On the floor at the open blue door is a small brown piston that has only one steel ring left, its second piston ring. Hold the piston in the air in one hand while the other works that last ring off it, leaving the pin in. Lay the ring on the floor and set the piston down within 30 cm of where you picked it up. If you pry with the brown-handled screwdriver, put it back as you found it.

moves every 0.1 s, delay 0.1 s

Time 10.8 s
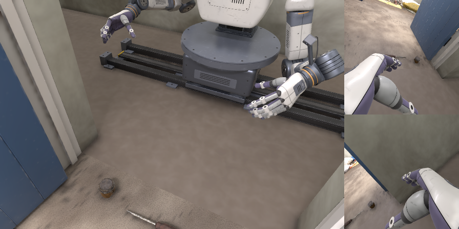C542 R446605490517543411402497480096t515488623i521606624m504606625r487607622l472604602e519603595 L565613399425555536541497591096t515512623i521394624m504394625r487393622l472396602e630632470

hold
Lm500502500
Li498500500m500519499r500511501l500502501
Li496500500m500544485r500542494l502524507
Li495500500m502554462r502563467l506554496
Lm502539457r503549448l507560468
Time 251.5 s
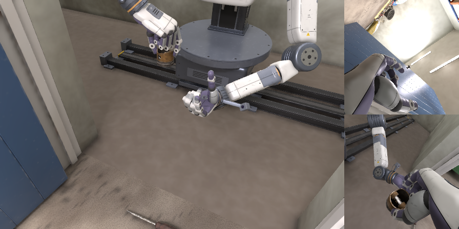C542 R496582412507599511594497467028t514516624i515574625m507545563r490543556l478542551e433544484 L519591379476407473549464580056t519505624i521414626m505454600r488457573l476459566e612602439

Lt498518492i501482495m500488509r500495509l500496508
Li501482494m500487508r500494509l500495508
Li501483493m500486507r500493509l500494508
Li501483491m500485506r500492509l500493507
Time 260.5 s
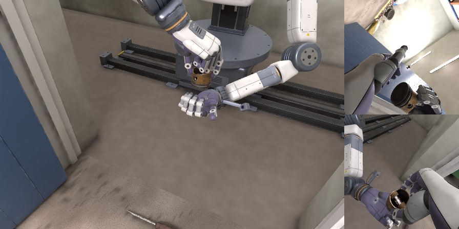C542 R519582385507599511594497467028t515516624i515574625m507545563r490543556l478542551e460541458 L519592379476407473549464580000t564404580i522435596m505433600r487438596l470444582e612602439

hold
Lt501500500
hold
hold
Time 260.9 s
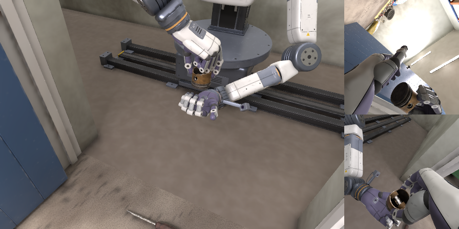C542 R519582385507599511594497467028t515516624i515574625m507545563r490543556l478542551e460541458 L519592379476407473549464580000t565405580i522437594m505435599r487440594l470445581e612602439

Li500489508m500487509r500488509l499492507
Rt501524495
Ll499493505
hold
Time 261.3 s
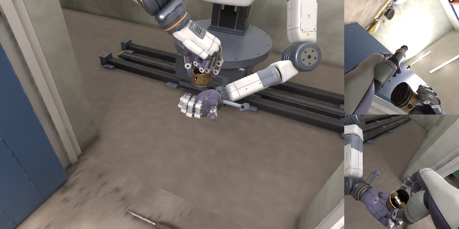C542 R519582385507599511594497467028t515516624i515574625m507545563r490543556l478542551e460541458 L519592379476407473549464580000t565404580i522427602m505423608r487429603l469438588e612602439

hold
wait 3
Lt528524499l500506503
Lt530527499l501506503
Lt528529497l502506503
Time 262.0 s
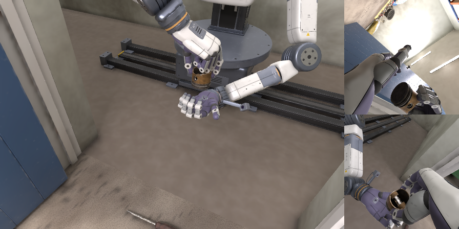C542 R519582385507599511594497467028t515516624i515574625m507545563r490543556l478542551e460541458 L519592379476407473549464580000t579415581i522426602m505422608r487428603l469439591e612602439

Lt523532493l501493504
Lt520535491l499488504
Lt516536489l498488504
Lt511535487l498488502
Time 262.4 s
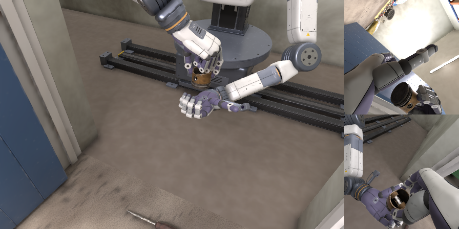C542 R519582385507599511594497467028t515516624i515574625m507545563r490543556l478542551e460541458 L519592379476407473549464580017t610456573i522426602m505422608r487428603l470433596e612602439

Lt506535485l498487501
Lt502533485l498487500
Ll498487499
Ll499490500
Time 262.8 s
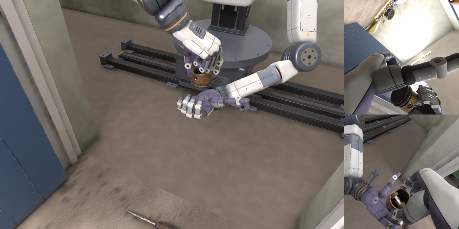C542 R519582385507599511594497467028t515516624i515574625m507545563r490543556l478542551e460541458 L519592379476407473549464580060t618499555i522426602m505422608r487428603l467417597e612602439

Ll499493500
Ll499495500
Lt493507514l499495500
Lt491508516l499495500
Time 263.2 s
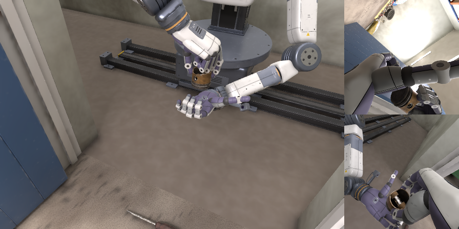C542 R519582385507599511594497467028t515516624i515574625m507545563r490543556l478542551e460541458 L519592379476407473549464580067t617505553i522426602m505422608r487428603l466407597e612602439

Rt500524495 Lt490508516l499496500
Lt490507513l499496500
Lt493505509l499496500
Lt493504509l500496500
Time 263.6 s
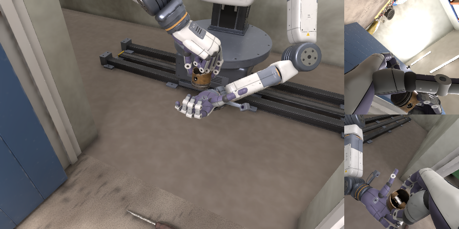C542 R519582385507599511594497467028t514516624i515574625m507545563r490543556l478542551e460541458 L519592379476407473549464580077t604516574i522426602m505422608r487428603l465401597e612602439

Lt491504510l500496500
Lt487505513l500496499
Lt485506513l500496499
Lt483505512l500496499
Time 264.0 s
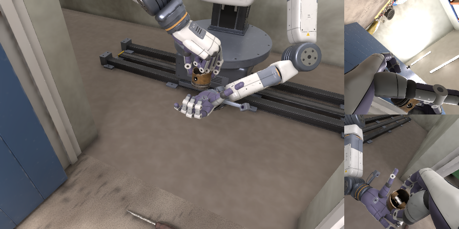C542 R519582385507599511594497467028t513516624i515574625m507545563r490543556l478542551e460541458 L519592379476407473549464580082t592521589i522426602m505422608r487428603l464395597e612602439

Lt483506510l500496499
Lt485506507l499496499
Lt488503506l499496498
R500500500 Lt484503508l499496498
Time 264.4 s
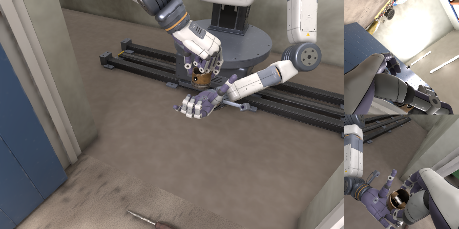C542 R519582385507599511594497467028t513516624i515574625m507545563r490543556l478542551e460541458 L519592379476407473549464580088t571527602i522426602m505422608r487428603l463390595e612602439

R500504499 Lt480502508l499496498
R500508499 Lt480504506l500496498
R500511499t503524495 Lt482505502l500496497
R500511499 Lt482503502l500496497
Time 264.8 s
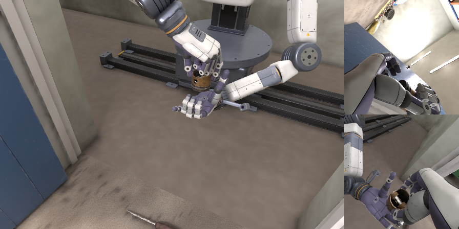C542 R519584384507599511594497467028t513516624i515574625m507545563r490543556l478542551e460542458 L519592379476407473549464580087t548525614i522426602m505422608r487428603l462384592e612602439

R500511499 Lt477503501l499496497
R500511499 Lt477500502
R499511498
R499510498 Lt492500500
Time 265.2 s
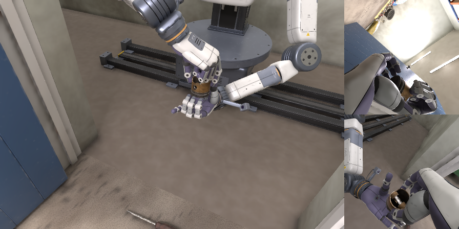C542 R519589384507599511594497467028t514516624i515574625m507545563r490543556l478542551e461544458 L519592379476407473549464580088t521527617i522426602m505422608r487428603l461379589e612602439

R500506499
hold
R500500500500499500500
hold
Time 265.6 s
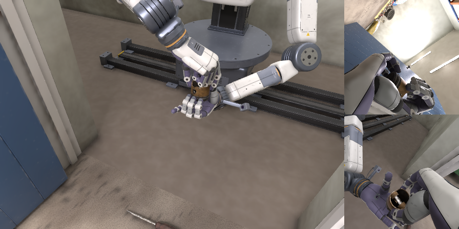C542 R519591383507599511594497467028t514516624i515574625m507545563r490543556l478542551e462546458 L519592379476407473549464580088t516527617i522426602m505422608r487428603l461380589e612602439

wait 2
R500500500
R500502500
R500504499
R500505499
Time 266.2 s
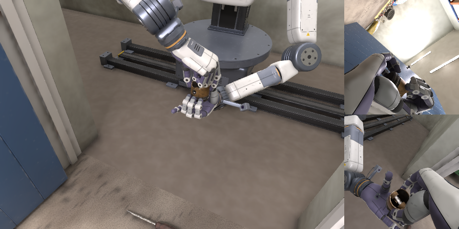C542 R519592383507599511595497468028t514516624i515574625m507545563r490543556l478542551e462546458 L519592379476407473549464580088t516527617i522426602m505422608r487428603l461380589e612602439

R500505499
R500504499
R500504499
R500505500500501499500
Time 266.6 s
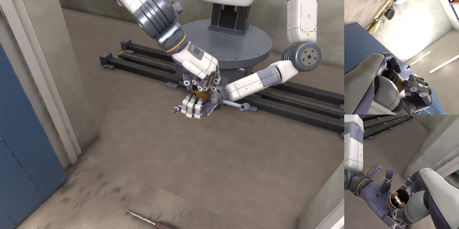C542 R519594383507599511595497468028t514516624i515574625m507545563r490543556l478542551e463547458 L519592379476407473549464580088t516527617i522426602m505422608r487428603l461380589e612602439

R500505500
R500505499
R501504499
R500505499
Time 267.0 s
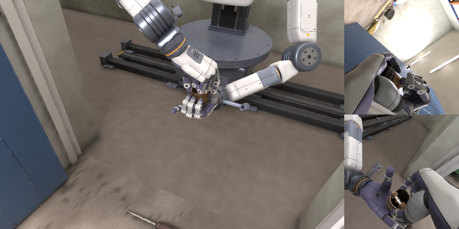C542 R519596383508599511594497467028t514516624i515574625m507545563r490543556l478542551e463548458 L519592379476407473549464580088t516527617i522426602m505422608r487428603l461380589e612602439

R499505499
R500505499
R500504500
R500504500
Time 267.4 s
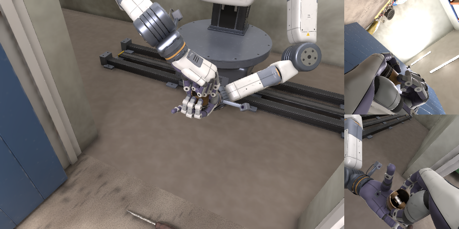C542 R519598382508599511594497467028t514516624i515574625m507545563r490543556l478542551e464549458 L519592379476407473549464580088t516527617i522426602m505422608r487428603l461380589e612602439

R500504500
R500505499
R500505499
R500506499
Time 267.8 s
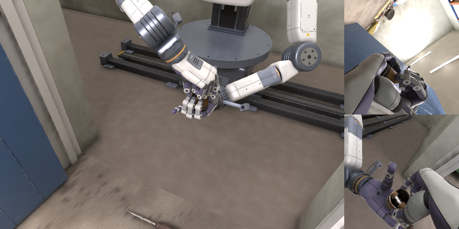C542 R519600382508599511594496467028t515516624i515574625m507545563r490543556l478542551e464550458 L519592379476407473548464580089t516527616i522426602m505422608r487428603l461380589e612602439

R500506499
R500499500 L500500500
Rt499525494
hold
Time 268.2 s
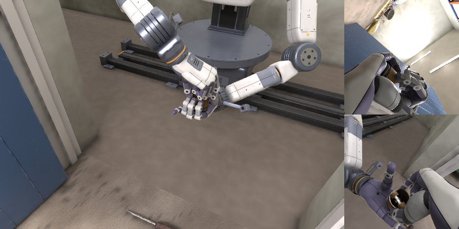C542 R520600382507599511594497467028t515516624i515574625m507545563r490543556l478542551e465550458 L519592379476407473549465580089t516527616i522426602m505422608r487428603l461380589e612602439

hold
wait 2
Lt500496502i501507503m499508504r499507503
Lt499487506
Lt498478507i500508500r500512494
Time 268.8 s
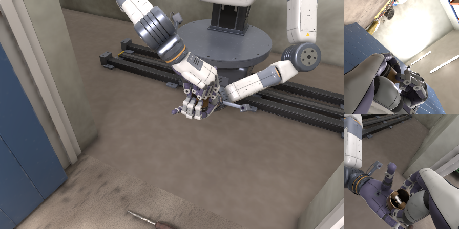C542 R520600382507599511594497467028t514516624i515574625m507545563r490543556l478542551e464550458 L519592379476407473549465580088t516527617i522426603m505422609r487428604l461380589e612602439

R499501500 Lt497473506i499507503m499503500r501512493
Lt499466504i499508502r501511492
Lt501468500i499511493r501510492
R498500499 Li500510491r502510491
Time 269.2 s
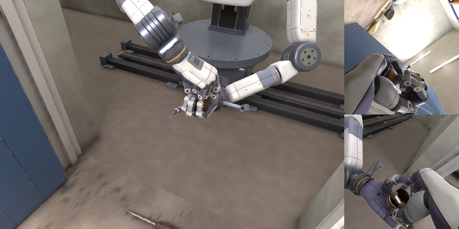C542 R520600382508599511594497467028t516517624i515575625m507545563r490543556l478542551e464550458 L519592378476407473548465580047t513495625i522437607m503429612r487442600l461380589e612602439

Rt498523495 Li500505495m500501500r502509491
Li500501500m500503501
Li500499501m500504501
hold
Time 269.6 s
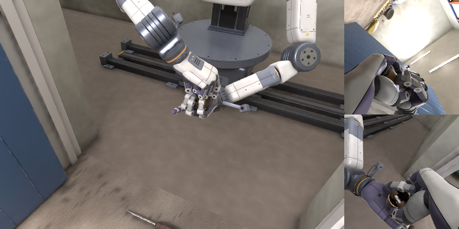C542 R520600383508599511594496467027t517517624i515575625m507545563r490543556l478542551e464550458 L519592378477406473549465580021t515474624i522445601m503430612r488447597l461380589e611602439

Li500500501m500503501
Li500500501m500503501
R500500500500500500500 Lt499499500
hold
hold
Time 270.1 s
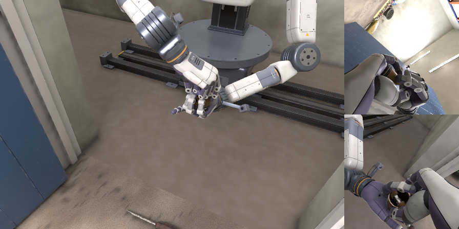C542 R521600383508599512594497467027t517517624i515575625m507545563r490543556l478542551e464550458 L519592378477406474549465580020t515474624i523443602m503435614r488447597l461380589e611602439

Lt499499500l502500499
R500500500t496522495
Lt499498500
hold
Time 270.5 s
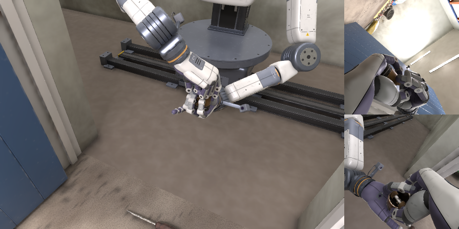C542 R521600383508599512594497467027t516517624i515575625m507545563r490543556l478542551e464550458 L519592378477406473549465580020t515475624i523443602m503435614r488448596l463380589e612602439

Lt499496500
Lt498495499
Rt499512498i502487498
Rt501500500i500499500
Rt500498500i500502500
Rt499496500i499504500
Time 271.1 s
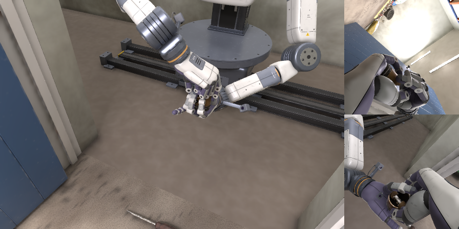C542 R521600383508599512594497467030t516516624i515576626m507545563r490543556l478542551e464551458 L519592379476407473548465580019t515474624i523443602m503435614r488448596l463380588e612602439

Rt499490500i500510500m500500502r500499502l500499501
Rt499487500i500515499m500499506r500498506l501497503
Rt500491500i501510500r500499504l500499503 Lt501501501
Ri500504500m500500506r500497504l500500504
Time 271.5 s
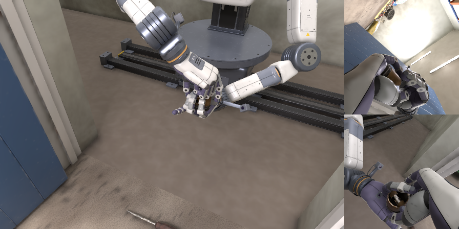C542 R521600383508599512594496467047t515505624i515589625m507544567r490542560l478540553e464550458 L519592379476407473549464580019t515473624i523443602m503436614r488448596l463380588e612602439

Rm500500506r500498504l501499505
Rr500499505l501500503 Lt500498500
Rl500500502 Lt498495499m500502501
Rl500500502 L500499500t497492498m500504501
